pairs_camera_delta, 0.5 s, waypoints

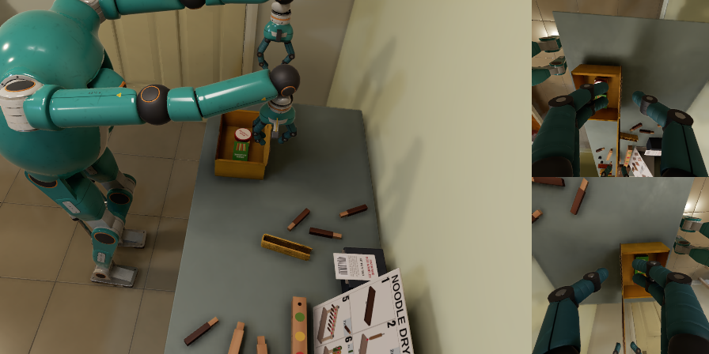R 17 -106 1202, -11 49 86, -99 -10 -7, 33, tips 0 -26 145, 12 24 147, -12 25 147. L 25 -358 1410, -12 75 66, 99 10 7, 33, tips 0 25 145, 12 -24 146, -12 -25 146. Base. Camera 1956, 10 -62 -77

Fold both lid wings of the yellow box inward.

R: position x=-2 y=+24 z=+47 rotation rx=+0.0 ry=-0.3 rz=+0.0 grip=-17 thumb thumb_x=+0 thumb_y=+9 thumb_z=+0 index index_x=+0 index_y=-9 index_z=+0 middle middle_x=+0 middle_y=-9 middle_z=+0 | L: position x=-3 y=+38 z=+36 rotation rx=+0.0 ry=-0.4 rz=-0.3 grip=-14 thumb thumb_x=+0 thumb_y=-7 thumb_z=+0 index index_x=+0 index_y=+7 index_z=+0 middle middle_x=+0 middle_y=+7 middle_z=+0 | base forward=+0 left=+0 turn_left=+0.0
